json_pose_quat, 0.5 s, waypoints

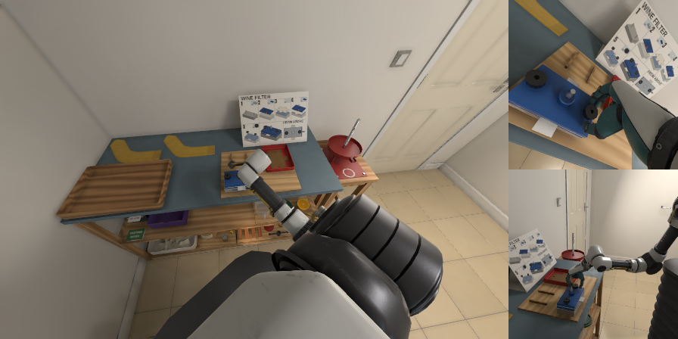R 449 -390 890, -2 -1 -100, 82 -57 -1, 38, tips 15 20 124, 23 73 125, 6 73 125, -10 40 65, -22 40 57. Base. Head -41 50. Camera 50 -55 1539, 49 -42 -77, -65 -76 0
{"arm": {"position": [0.449, -0.390, 0.890], "rotation": [0.002, -0.885, -0.465, 0.009], "gripper": 0.038, "thumb": [0.015, 0.020, 0.124], "index": [0.023, 0.073, 0.125], "middle": [0.006, 0.073, 0.125], "ring": [-0.010, 0.040, 0.065], "little": [-0.022, 0.040, 0.057]}, "base": [0.000, 0.000, 0.000], "head": [-0.711, 0.868]}

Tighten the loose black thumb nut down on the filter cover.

{"arm": {"position": [0.449, -0.389, 0.891], "rotation": [0.003, -0.549, -0.836, 0.001], "thumb": [0.014, 0.019, 0.124], "ring": [-0.010, 0.040, 0.066], "little": [-0.022, 0.040, 0.059]}}
